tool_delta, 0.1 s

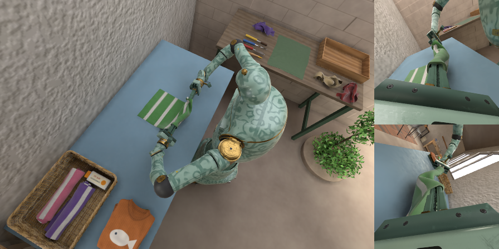R 147 1024 685, -43 8 -90, -25 -97 3, 4. L 42 1025 473, 44 8 90, 70 59 -40, 3. Base. Camera 1148, 11 90 43, 99 -12 0

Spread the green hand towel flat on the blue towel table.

R497491501503499514496 L493505501499497497503 B500500500
